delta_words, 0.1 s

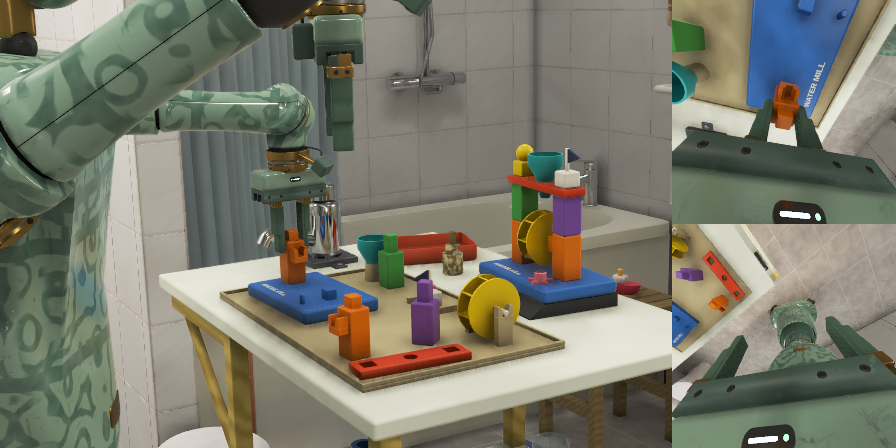R -2 146 1132, 0 100 0, 6 0 -100, 110. L -86 393 1684, 0 100 0, -87 -1 -48, 30. Base. Camera 485, -1 21 98, 100 4 0

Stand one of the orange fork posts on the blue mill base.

R right 0 L down 1 tipaway 0 open 20 B500500500
